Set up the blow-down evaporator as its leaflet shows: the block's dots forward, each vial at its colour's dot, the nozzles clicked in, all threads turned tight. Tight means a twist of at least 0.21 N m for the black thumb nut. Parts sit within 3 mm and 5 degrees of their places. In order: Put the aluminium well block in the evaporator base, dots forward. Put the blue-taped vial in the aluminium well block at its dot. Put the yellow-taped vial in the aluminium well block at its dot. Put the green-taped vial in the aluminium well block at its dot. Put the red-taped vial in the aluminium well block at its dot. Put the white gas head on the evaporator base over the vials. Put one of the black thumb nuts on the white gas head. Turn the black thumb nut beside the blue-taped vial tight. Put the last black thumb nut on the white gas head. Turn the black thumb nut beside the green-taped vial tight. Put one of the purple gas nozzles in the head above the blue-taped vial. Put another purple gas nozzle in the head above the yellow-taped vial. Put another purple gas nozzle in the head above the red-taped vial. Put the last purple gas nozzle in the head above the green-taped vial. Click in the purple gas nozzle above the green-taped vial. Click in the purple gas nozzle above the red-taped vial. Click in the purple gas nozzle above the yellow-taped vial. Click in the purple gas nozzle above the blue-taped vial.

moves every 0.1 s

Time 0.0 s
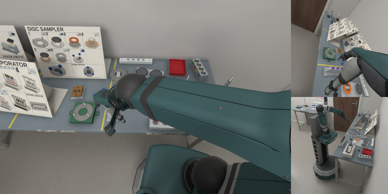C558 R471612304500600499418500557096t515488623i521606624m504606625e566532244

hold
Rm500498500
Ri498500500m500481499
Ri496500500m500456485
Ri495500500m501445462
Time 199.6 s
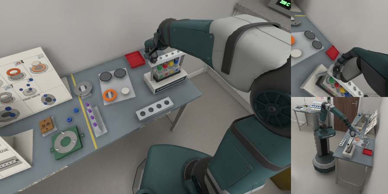C558 R511616377510599505456500590019t514530624i524563625m506565625e547533271

R502500501497512507500t503522492
R503500501497512508500t504525491i498488496m499486494
R503500501497512508500t506528489i498487496m499485494
R504500501497512508500t507530488i498486495m499484493
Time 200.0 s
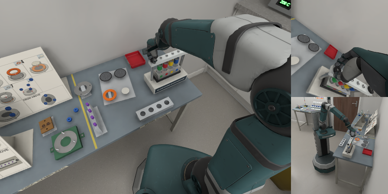C558 R511616377500600500472500596018t511530623i524561625m506565625e547533271

R504500501498512508500
R504500501498512508500t509529488i497488495
R505500501498512508500t510528489
R505500501499512508500
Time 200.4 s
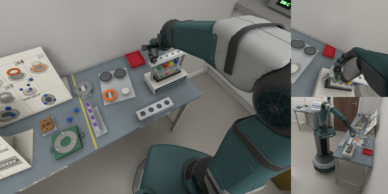C558 R511616377488599498488500599018t509530623i524561625m506565625e548533271

R505500501499513509500t512527490i497489496m499485494
R506500500500513509500t513526490
R506500500500513509500
R507500500500513509500t510525490i498490496
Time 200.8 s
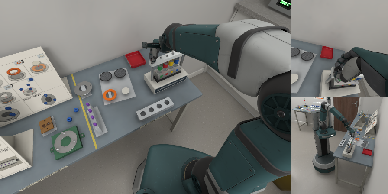C558 R511616377475597501505500600017t514531623i524560625m505566625e549532269

R508500499501513510500t507526490i498490496m500483493
R508500499501510508500t507527489i498489496
hold
hold
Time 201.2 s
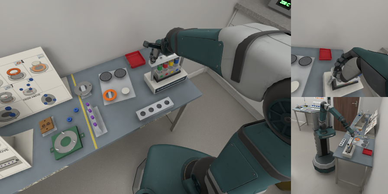C558 R512616377467594506515499599018t515531623i525561625m507566625e549532267

hold
Rt503514496i498494498m499491497
Rt499500500i499500500m500499500
Rt500498500i500502500m500502500
Rt500497500i500504500m500504500
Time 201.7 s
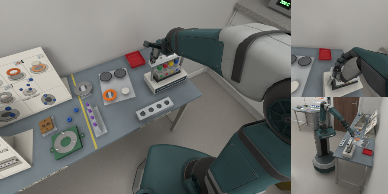C558 R512616377467594505515500599022t515528624i525563626m507567626e549532267

Rt500492500i500510500m500509500
Rt500491500i500511500m500510500
Rt500494500i499508499m499509499
R499500500i499502500
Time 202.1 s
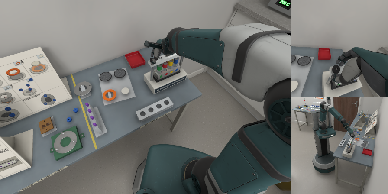C558 R512616377467594505516500599040t515520624i525574625m507577625e549532267

R499496500m499501500
R500487500m500495501
R497480498500498499500t500504501i500495500m500490501
R488479493500495498500i500495500m500495500
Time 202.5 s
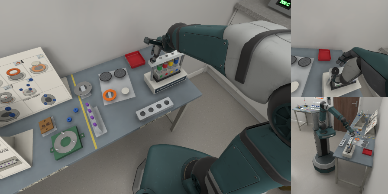C558 R512611377468594505515500599038t515521624i524573626m506574626e549532265

R477487487501490497500t500504500m500495500
R468501481501486495500t501504499i500498499m500497499
R463512476501483494500t501514497i499493499m500492498
R462515474502482494500t500505499i499497499m500498499
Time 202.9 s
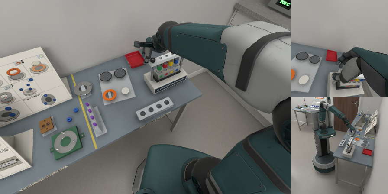C558 R501611369474596501496498600025t516528624i524567625m506568625e549531263

R463515473502482494500t501512497i499494499m500495499
R464514472502482494500t499493502i500503501m500503502
R465515470502482494500i501504501m500502501
R466514469503482494500t499491502
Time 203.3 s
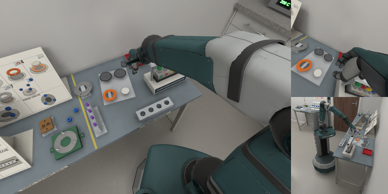C558 R487617358483599499470496595023t515529624i523566625m506567625e548531262

R468514468503482495500m500501500
R470515467503482495500
R471515466503482495500
R472514465503482495500
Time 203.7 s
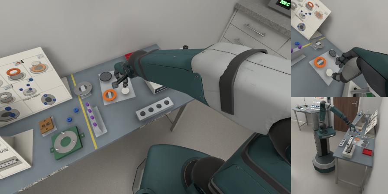C558 R475623345491600500446495584028t515525624i524568625m506568625e547531261

R473514465503482495500
R475515465503482495500
R475514465503482495500
R475514465504482496500
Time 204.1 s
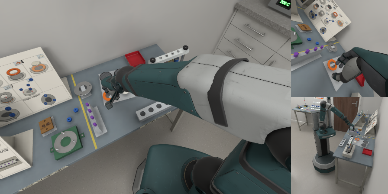C558 R465629331499600504425497566028t515525624i524568625m506568625e545531261

R474513466504482496500
R474513466504482496500
R473512467504482496500
R472512466504482497500
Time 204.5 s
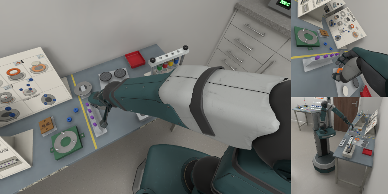C558 R455635318503599511410498544028t515525624i524568625m506568625e541532262

R474511469504484497500
R478510472503486498500
R483507478503489498500
R489504485502493499500
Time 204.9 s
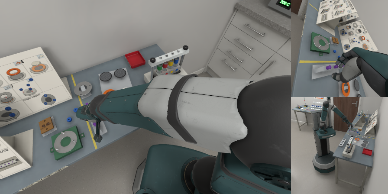C558 R446639307504598517403500524028t515525624i524568625m506568625e535533262

R494501492501497500500
R498500496500499500500
hold
hold
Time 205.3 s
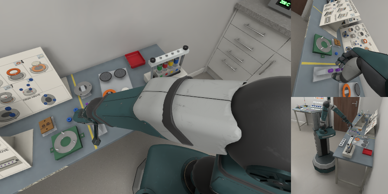C558 R445639305504598518402500521028t515525624i524568625m506568625e535533262

hold
R500500500
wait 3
R500505500
R500510501
R500514501
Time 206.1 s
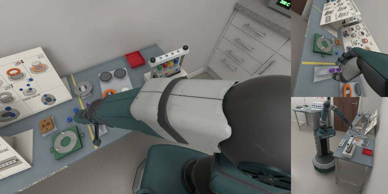C558 R445642305504598518402500521028t515525624i524568625m506568625e533534263

R500514501
R500512500
R500511500
hold
